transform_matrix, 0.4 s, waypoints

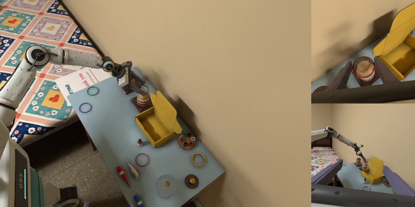R 395 -165 1126, 36 93 -7, 93 -36 0, 128. L 688 435 903, 66 -16 -73, -23 -97 0, 70. Base. Camera 438 -319 1871, 24 53 -81, 94 -32 7
right matrix: 0.026 0.932 0.362 0.395 0.065 -0.363 0.930 -0.165 0.998 0.000 -0.070 1.126; gripper: 0.128
left matrix: 0.713 -0.235 0.661 0.688 -0.174 -0.972 -0.157 0.435 0.679 -0.003 -0.734 0.903; gripper: 0.070
base: 0.000 0.000 0.000

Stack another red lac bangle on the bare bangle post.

right matrix: 0.025 0.932 0.361 0.394 0.065 -0.362 0.930 -0.165 0.998 0.000 -0.070 1.126
left matrix: 0.710 -0.233 0.665 0.692 -0.174 -0.973 -0.155 0.433 0.683 -0.006 -0.731 0.903; gripper: 0.068
